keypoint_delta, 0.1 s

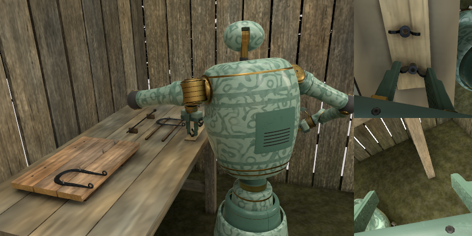R 637 721 1665, -78 54 31, 44 13 89, 110. L 53 617 1469, 0 100 -1, 78 -1 -63, 37. Base. Camera 1448, -2 34 94, 100 5 0

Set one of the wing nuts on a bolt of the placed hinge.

L499489500492501506508501494 B500500500
